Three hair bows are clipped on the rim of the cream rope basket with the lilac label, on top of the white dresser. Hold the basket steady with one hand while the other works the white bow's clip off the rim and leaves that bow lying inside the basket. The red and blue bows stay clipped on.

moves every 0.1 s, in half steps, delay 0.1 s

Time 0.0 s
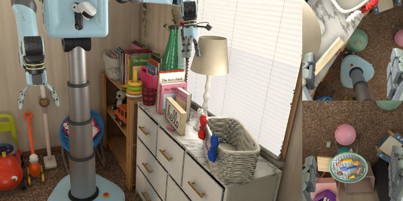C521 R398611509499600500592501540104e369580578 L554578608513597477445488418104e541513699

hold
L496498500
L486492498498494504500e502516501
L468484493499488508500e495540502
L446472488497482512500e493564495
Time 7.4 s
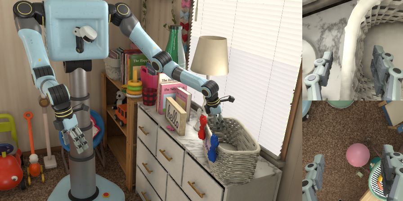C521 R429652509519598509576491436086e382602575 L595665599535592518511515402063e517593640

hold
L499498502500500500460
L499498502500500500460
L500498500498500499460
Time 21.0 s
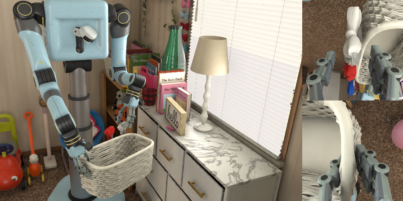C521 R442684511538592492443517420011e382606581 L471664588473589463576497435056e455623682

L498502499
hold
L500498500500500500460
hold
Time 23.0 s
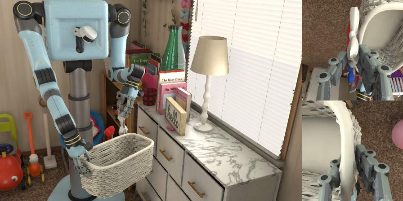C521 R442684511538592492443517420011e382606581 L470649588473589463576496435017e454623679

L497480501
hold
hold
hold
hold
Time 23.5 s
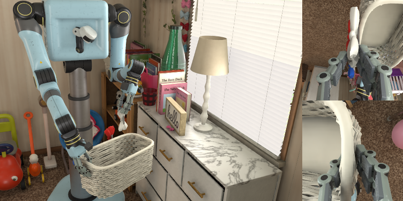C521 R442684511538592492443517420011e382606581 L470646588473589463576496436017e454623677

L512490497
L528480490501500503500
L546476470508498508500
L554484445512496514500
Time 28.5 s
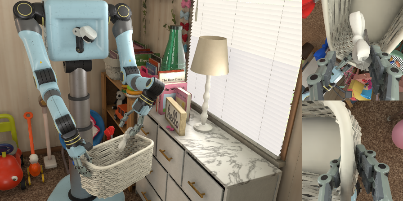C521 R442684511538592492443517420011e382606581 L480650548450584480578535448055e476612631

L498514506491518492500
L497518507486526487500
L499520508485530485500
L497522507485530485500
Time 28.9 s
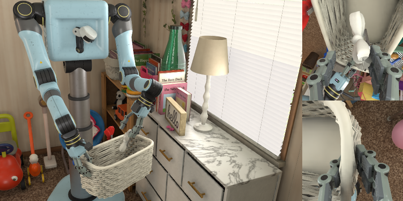C521 R442684511538592492443517420011e382606581 L480654549453586481571524433055e475613632

L497522507485530485500
L497522507483530484500
L499522508483530484500
L499522508483530484500
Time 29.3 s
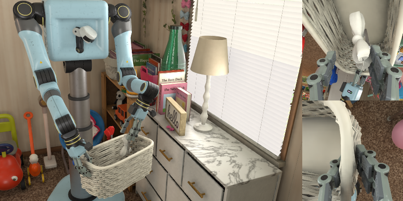C521 R442684511538592492443517420011e382606581 L479659550459589481556508417055e471614634

L497520507483530484500
L497520507485532485500
L497522507484532487500
L499522506484530487500
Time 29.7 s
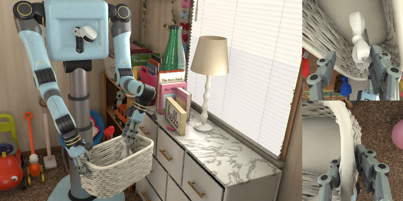C521 R442684511538592492443517420011e382606581 L479664552465591479532490406055e467616637

L499522506483530484500
L499522508483530484500
L497520507483530484500
L497522507485530485500
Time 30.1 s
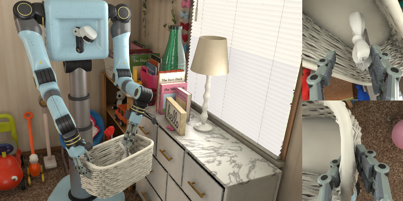C521 R442684511538592492443517420011e382606581 L479669553471592475508477403055e464618641

L498522506485530485500
L498522506485530485500
L498520506483530484500
L497522507483530484500
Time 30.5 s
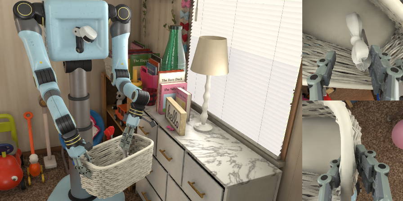C521 R442684511538592492443517420011e382606581 L478674554475592471483466407055e461620644

L496526509483530484500
L498528510484530487500
L498532510484528487500
L497538507486524487500
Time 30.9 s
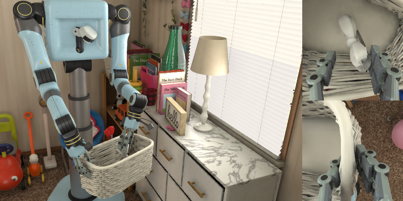C521 R442684511538592492443517420011e382606581 L478680556478591465459459418055e459621649

L495542507491518492500
L497540503493510495500
L500540500
L500538500
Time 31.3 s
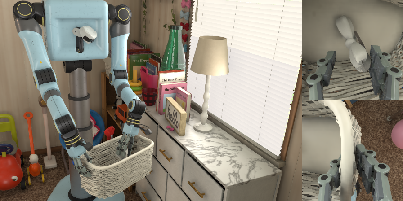C521 R441684511538592491442516420011e382606581 L477688556479590463451457424055e459621650

L502532501
L502522501
L503506503
L507490509
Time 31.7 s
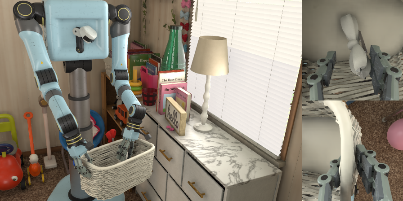C521 R442684511537592488441513420011e382607583 L477693556478590463451457425053e460621649

L510474517
L514462523
L515450526
L514438523
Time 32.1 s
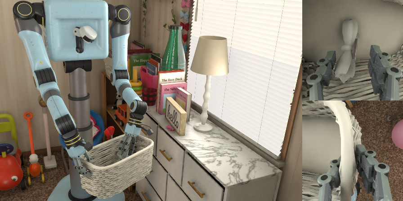C521 R442684511538592492443517420011e382606581 L480686561479590462451457424055e460622655

L509424519
L506410516
L504402515
L505400513
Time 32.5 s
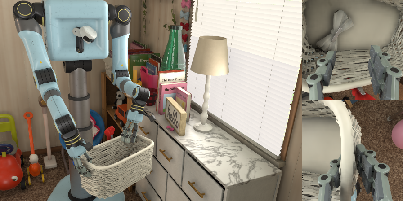C521 R442684511538592492443517420011e382606581 L481670564480590462451457424055e460623658

L504418511
L503442508
L500470504
hold
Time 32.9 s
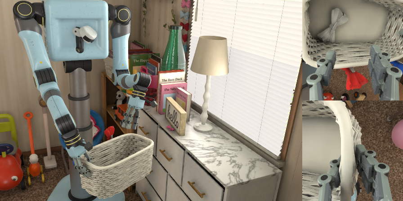C521 R442684511538592492443517420011e382606581 L482655566480590462451457424055e462623658

hold
L500498500
L500498500501500498503
L507502505500502496500
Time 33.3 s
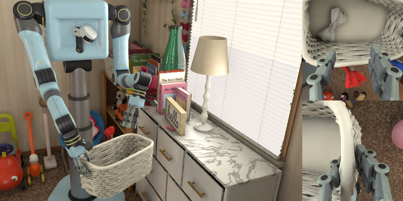C521 R442684511538592492443517420011e382606581 L482655566480591463451458424056e462623658

L515504511499502491503
L528510521497504481500
L538514527497504472500
L545518532496506468500
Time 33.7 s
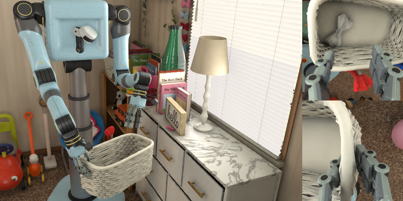C521 R442684511538592492443517420011e382606581 L488657570490592462444463426059e461623662

L548518534495506465500
L547524533496506468500
L541530526497506471503
L529544515498504480500
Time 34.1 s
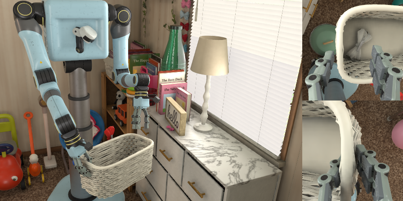C521 R442684511538592492443517420011e382606581 L496661576507591460434474429059e461624669

L517554505498502488500
L509562499499500493500
L504564495
L500560496
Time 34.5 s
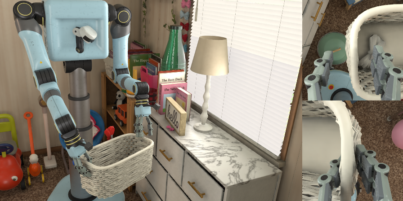C521 R442684511538592492443517420011e382606581 L500673577514590459431479431062e460624673

L497550497
L497538497
L499524497
L500510500
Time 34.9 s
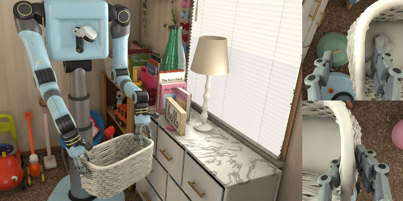C521 R442684511538592492443517420011e382606581 L500683576514590459431479431062e459624672

hold
L499500502
L497500501500500500460
L497500501500500500460
L500500500500500500460
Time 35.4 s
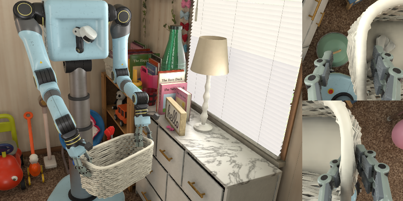C521 R442684511538592492443517420011e382606581 L500684576514590459431479431060e459624672

L500498500500500500460
L500498500500500500464
hold
hold
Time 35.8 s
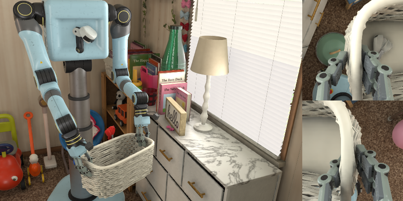C521 R442684512538592492443517420011e382606581 L499683575514590458431479431014e459624671

hold
hold
hold
R499496493502500496540
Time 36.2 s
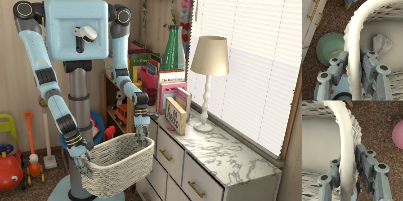C521 R443684512538592492443517420011e382606581 L499683575513590458429479432013e459624671

R503496488502500496540
R506496485502500496540 L504500506
R505498489503500499540
R506496492503500499531
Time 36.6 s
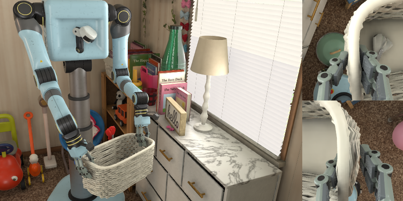C521 R444684510539592493443518420031e383604578 L500684575514590458431479431013e459624672

R506496496
R503488497
R503476499
R500454500
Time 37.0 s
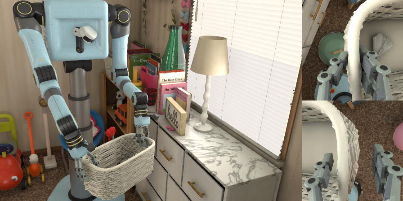C521 R445683508540592494443519420063e384601576 L500684576515590460431481430013e459624671

R498434499
R494418498
R492412494500500500500 L500496500
R482414481 L504492502497498503500
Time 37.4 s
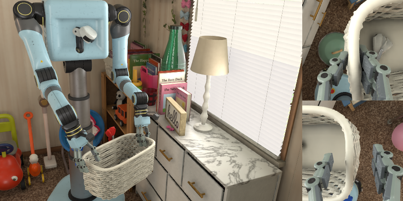C521 R445670508540592493443519420062e383605580 L500684576515590460431481430013e459624671

R473422467 L510486502497496503500
R462430453 L523472503498490504500
R455438443 L537454505499486502500
R456444442 L555436509499480502500
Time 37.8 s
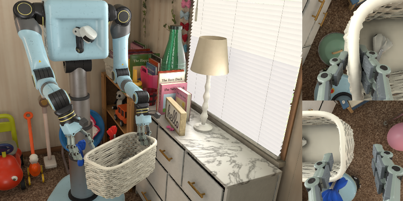C521 R439653502540592493443519420062e381604576 L503681576516591461434481428013e461624671

R459450448 L569426512497476501500
R468462462 L577420514497474501500
R478476475 L580422517499472502500
R490488489 L582424516499472502500
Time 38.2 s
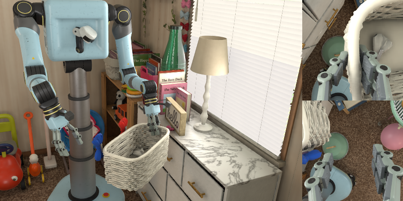C521 R431643491540592493443519420062e376598567 L516667579523591464447481417013e472623672

L587430516500472500500
L592436518503472499500
L596444520504472500500
L600452521507470499500
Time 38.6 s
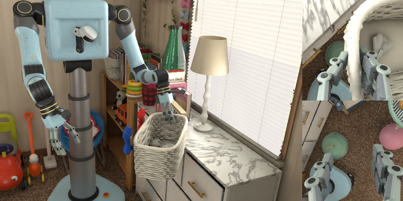C521 R430641489540592493443519420062e375597565 L535652583529592472466483408013e490618671

L602456522510468498500
L603458523511468496500
L603462523512470497500
L603470525514472497500
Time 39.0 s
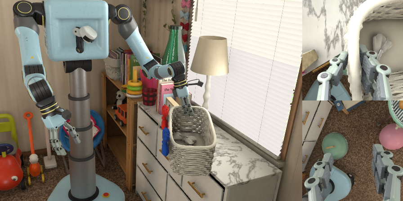C521 R430641489540592493443519420062e375597565 L556643587535593489488492401013e506610665

L602480527514472497500
L596500526513478499500
L589520525513484499500
L576548522512492498500
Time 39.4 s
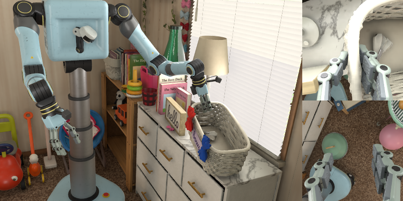C521 R430641489540592493443519420062e375597566 L578640593535593509509506401013e515601654

L561570520510498498500
L545582517510504498500
L530582511508506497500
L517568507507506499500
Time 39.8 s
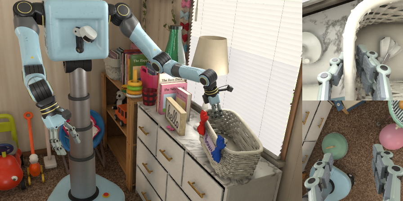C521 R430641489540592493443519420062e375597566 L593655598535592516512513402013e517596645

L507548505
L501530503504504502500
L500520504
hold
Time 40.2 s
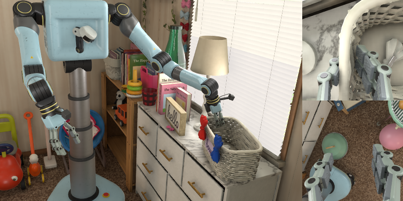C521 R429641489540592493443519420063e375597565 L595662598536592515511512401014e517595642

hold
hold
L498520506
hold
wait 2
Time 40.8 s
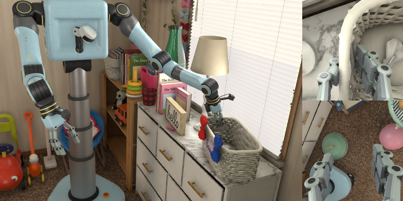C521 R429641489540591493443519420062e375597565 L595662598536592515511512401014e518594642

hold
R504500500
R505500498
R505500498
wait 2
L498514504504502502540
L499508502502502501540
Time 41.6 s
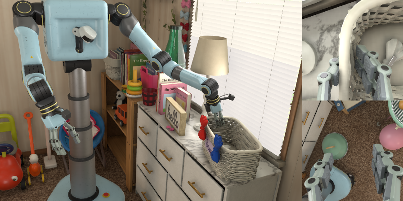C521 R430641489540591493443519420062e376597565 L595662598536592515511512401014e518594642

L499502502502502501540
L497490497500500500539
hold
L498496499
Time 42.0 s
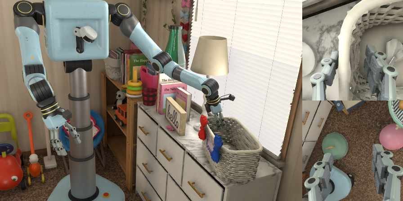C521 R430641489540592493443519420062e376597565 L595662598536592515511512401055e517595643

L496492500
L492482499
L486466496
L481450494
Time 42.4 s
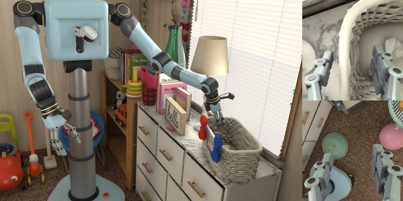C521 R430641489540592493443519420063e376597565 L594659597536592515511512401062e517596645

L476432496
L471420501
L468414508
L462416516
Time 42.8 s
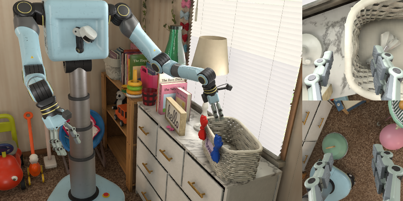C521 R430641489540592493443519420062e376597565 L590647596537592515510512401062e517598649

L461426520
L463440521
L470458520
L478474515
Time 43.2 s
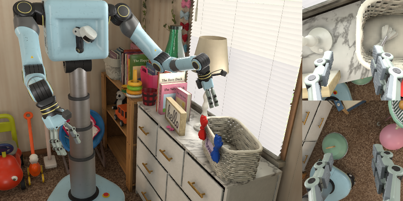C521 R430641489540592493443519420062e376597565 L581630600537592514510512401062e519598658

L490488509
L497496503502500501500
hold
hold
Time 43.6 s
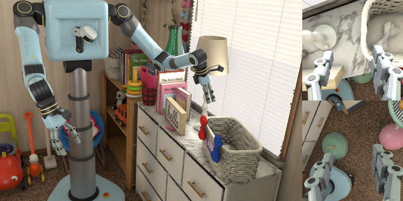C521 R430641489540592493443519420062e376597565 L579628602536592515510512401062e520598659

hold
hold
hold
hold
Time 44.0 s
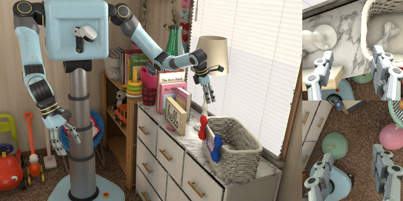C521 R430641489540592493443519420062e376597565 L579628602536592515510513401062e520598659

hold
hold
hold
hold
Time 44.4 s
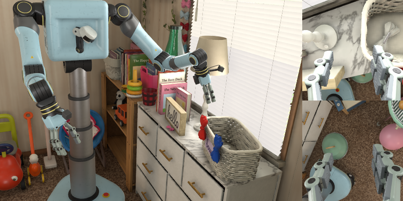C521 R430641489540592493443519420062e376597565 L579628602536592515510513401062e520598659

done
